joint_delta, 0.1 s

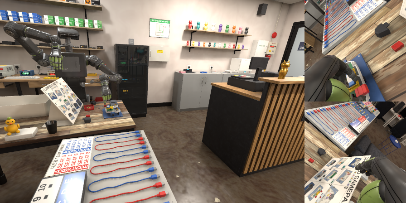R joints 142 24 -114 116 95 -69 87, 424 -44 1106, 0 0 -100, 100 0 0, 96, tips 15 -12 123, 21 106 124, 4 106 125, -13 107 122, -28 104 102. L joints 37 45 -40 103 36 -74 36, 533 256 823, -1 1 -100, -100 4 1, 19, tips 15 -23 124, 15 -71 126, 6 -43 74, -10 -40 66, -21 -39 59. Torso joints 380. Base. Camera 1747 137 1244, -86 40 -32, 41 91 4

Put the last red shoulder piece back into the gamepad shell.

L507493498497499494500499t500500500i500500500m500500500r500500499l500500500
